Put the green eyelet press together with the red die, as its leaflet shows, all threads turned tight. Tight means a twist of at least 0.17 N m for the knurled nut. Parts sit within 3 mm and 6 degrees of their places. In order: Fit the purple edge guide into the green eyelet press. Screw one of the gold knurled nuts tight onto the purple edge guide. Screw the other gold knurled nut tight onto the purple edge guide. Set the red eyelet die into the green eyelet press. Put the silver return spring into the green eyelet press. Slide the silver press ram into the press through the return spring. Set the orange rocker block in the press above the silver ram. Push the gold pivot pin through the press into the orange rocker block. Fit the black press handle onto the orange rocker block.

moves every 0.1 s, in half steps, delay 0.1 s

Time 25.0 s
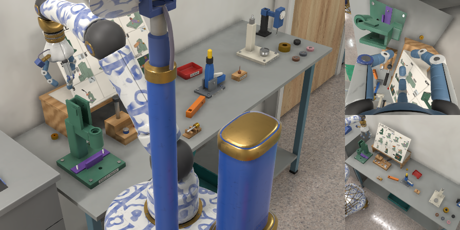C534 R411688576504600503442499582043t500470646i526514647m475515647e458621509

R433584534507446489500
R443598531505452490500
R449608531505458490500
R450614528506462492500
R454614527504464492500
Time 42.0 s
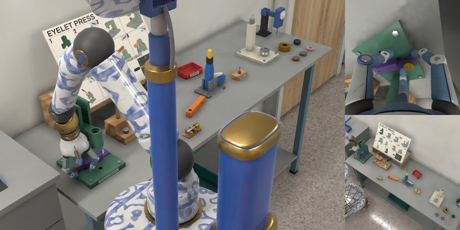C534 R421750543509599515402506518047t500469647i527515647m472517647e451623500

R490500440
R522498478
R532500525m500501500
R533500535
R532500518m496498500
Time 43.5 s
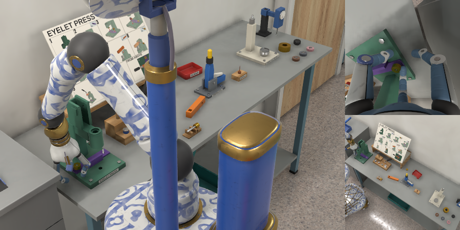C534 R417750538509598515402506518044t500469647i527515647m478518646e450623497

R533500516m493493501
R528502524m496488500
R481502517m500486499
R435500497m502494499
R446500460m502500500
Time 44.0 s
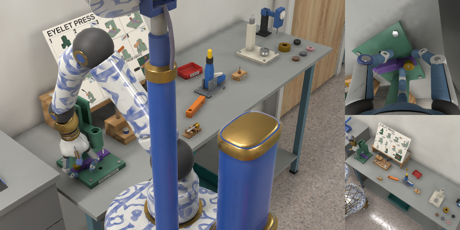C534 R422750543509599515402506518047t500469647i527515647m471517647e451623500

R490500440
R521498476m501502500
R532500525
R531500534
R532500518m496498501
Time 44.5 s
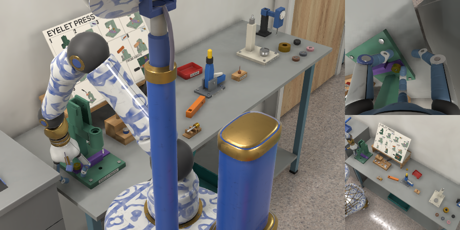C534 R416750537509598515402506518045t500469647i527515647m475516646e450623497

R534500518m493493501
R528502526m495488500
R488500515m500486499
R448498497m501495499
R451500494m502500500
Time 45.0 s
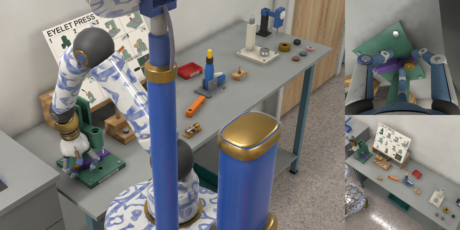C534 R423750543509599514402506518048t500469647i527515647m471516647e452623500

R480500497
Rm501502500
hold
R499500496
R497500467
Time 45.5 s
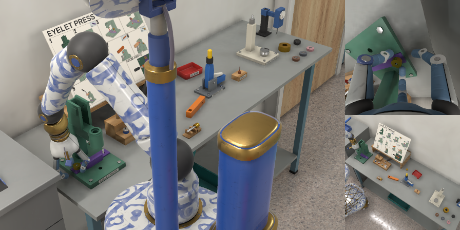C534 R415750542509598515402506518046t500469647i527515647m473515647e449624499

R496500446
R509500478
R526500527
R533500535
R531500517
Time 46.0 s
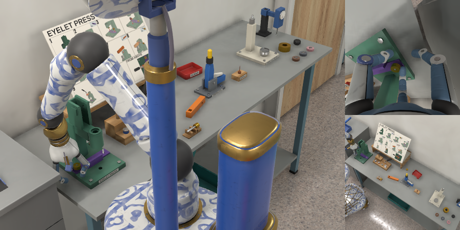C534 R416750537509598515402506518046t500469647i527515647m473516646e450623497

R531500515m497493501
R525502523m499490500
R478502516m503491499
R433500496m502497499
R448500459m501500500
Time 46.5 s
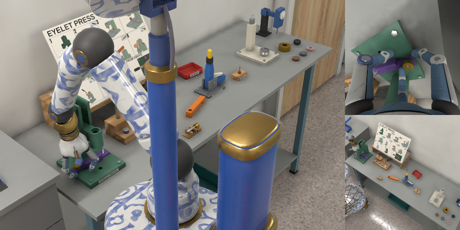C534 R422750543509599514402506518047t500469647i527515647m471516647e451623500

R491500439
R521498476
R530500525
R532500536
R531500517
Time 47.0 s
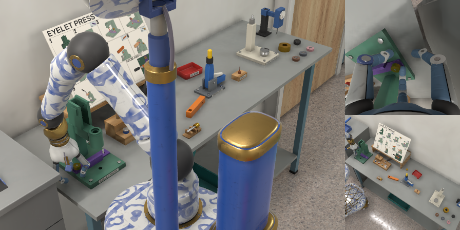C534 R416750538509598515402506518045t500469647i527515647m476517646e450623498

R533500516m498497500
R526502525m500493499
R481500517m503491498
R435500495m501492499e464520489
R448500459m500497500
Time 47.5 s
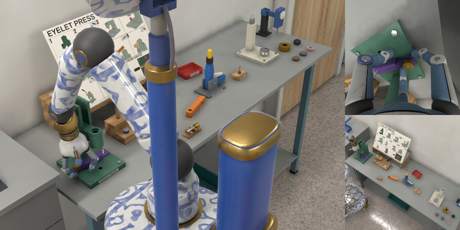C534 R420750543509599514402506518047t500469647i527515647m473517647e451623501

R490500440m500500501
R521498476
R530500525m500501500
R531502534
R531500517
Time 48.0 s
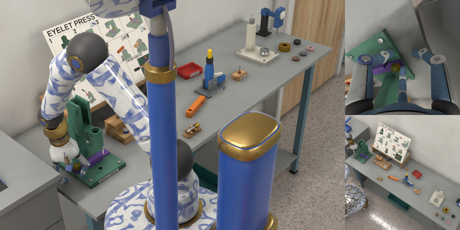C534 R417750538509598515402506518045t500469647i527515647m476517646e450623497

R533500516
R526500525m498490500
R481500517m502489499
R435500495m502495499
R448500459m502500500
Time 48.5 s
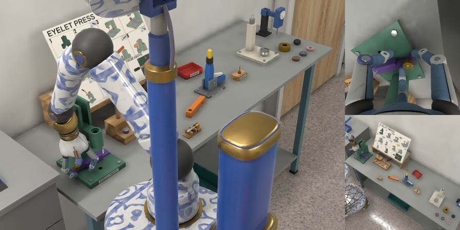C534 R420750543509599515402506518047t500469647i527515647m472515647e451623500

R490500440m501502500
R522498478
R532500525
R531502534
R531500517
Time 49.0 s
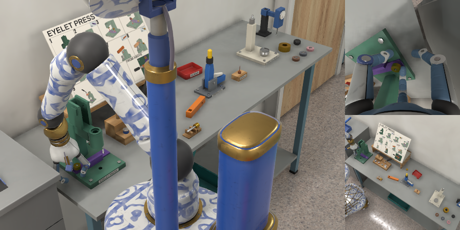C534 R416750537509598515402506518045t500469647i527515647m474516646e450623497

R533500516m497496501
R526502525m499492500
R478500516m502490499
R435500495m500491499
R448500459m500496500
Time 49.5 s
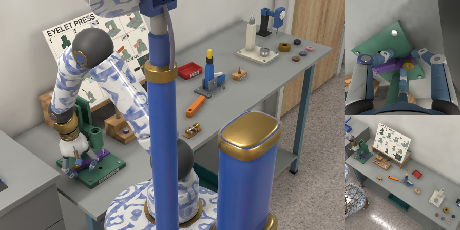C534 R422750543509599515402506518047t500469647i527515647m473518647e451623500

R490500440m501500500
R521498476m501502500
R532500525
R532502536m500501500
R531500517
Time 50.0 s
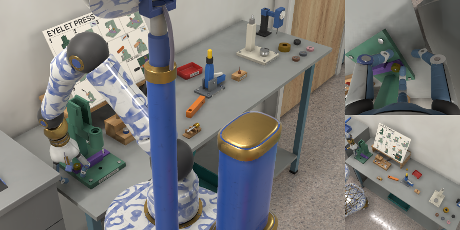C534 R417750538509598515402506518044t500469647i527515647m477517646e450623497

R533500516m494494501
R526502525m496489500
R481500517m500488499
R435500495m501494499
R448500459m502499500
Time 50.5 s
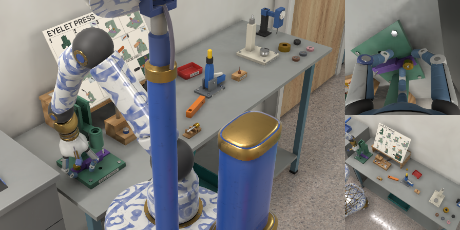C534 R420750543509599515402506518047t500469647i527515647m471515647e451623500

R490500440m502502500
R521498476
R530500525
R532502536
R532500518m495499501
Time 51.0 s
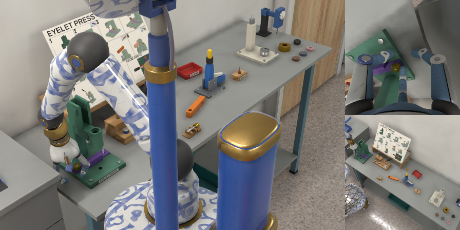C534 R417750538509598515402506518043t500469647i527515647m479517645e450623497

R534500520m489498503
R530502530m486494503
R493500522m482488504
R458500506m478484505
R456498494m492489501
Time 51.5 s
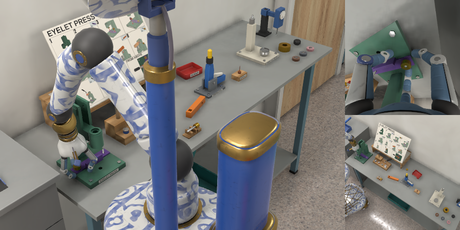C534 R421750542509599515402506517048t500469647i527515647m482530645e451623500

Rm501497500
Rm504500499
R500500500m505502499
hold
hold
